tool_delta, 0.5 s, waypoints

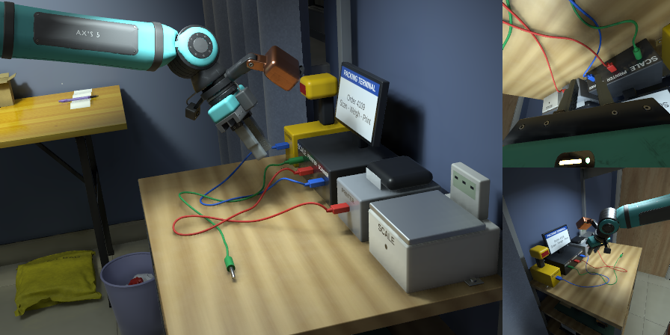R -15 400 1111, 51 85 -13, 25 -1 97, 31. Camera 1338, -3 37 93, 100 9 0

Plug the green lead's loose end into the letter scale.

R505337498547499574500
